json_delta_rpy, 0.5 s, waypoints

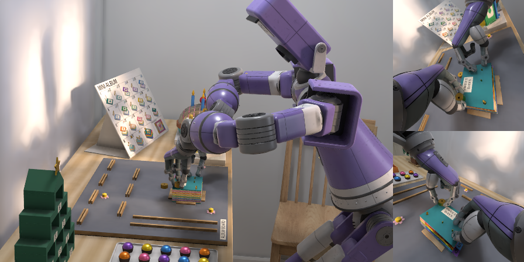R 435 18 77, -10 33 -94, 95 31 1, 14, tips 15 33 124, 23 61 125, 7 62 125, -10 41 66. L 476 111 77, -1 1 -100, -57 82 1, 15, tips 16 -30 124, 24 -60 125, 6 -61 125, -10 -41 61. Base. Camera 365 1854 763, 4 -96 -28, -100 -5 6

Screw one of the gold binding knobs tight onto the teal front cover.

{"right": {"position": {"x": -0.3, "y": 0.2, "z": -1.9}, "rotation": {"roll": 0.0, "pitch": 0.2, "yaw": 0.0}, "grip": 0.16, "thumb": {"thumb_x": 0.0, "thumb_y": -0.1, "thumb_z": 0.0}, "index": {"index_x": 0.0, "index_y": -0.1, "index_z": 0.0}, "middle": {"middle_x": 0.1, "middle_y": 2.8, "middle_z": 1.4}, "ring": {"ring_x": 0.0, "ring_y": 0.2, "ring_z": -0.4}}, "left": {"position": {"x": 0.8, "y": 0.6, "z": 0.2}, "rotation": {"roll": -0.2, "pitch": -0.2, "yaw": -48.4}, "grip": 0.01, "thumb": {"thumb_x": -0.9, "thumb_y": -13.0, "thumb_z": -4.0}, "index": {"index_x": -1.1, "index_y": 6.4, "index_z": -1.9}, "middle": {"middle_x": 0.0, "middle_y": 7.8, "middle_z": -2.8}, "ring": {"ring_x": 0.0, "ring_y": -1.0, "ring_z": -3.7}}, "base": {"forward": -0.1, "left": 0.0, "turn_left": 0.0}}
